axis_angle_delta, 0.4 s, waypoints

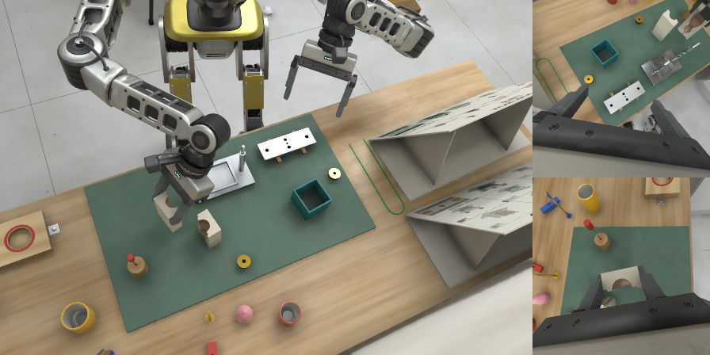R 587 -143 114, 29 -45 -84, -84 -54 0, 56. L 394 186 189, 47 -23 -85, -44 -90 0, 110. Base. Camera 949 -64 959, -44 14 -89, 12 99 10

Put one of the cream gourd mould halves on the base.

right position: -3.1 4.0 7.0; rotation: 0.00 -0.01 1.00 25.6; gripper: 4.5
left position: 0.0 0.0 0.0
base: 0.0 0.0 0.0
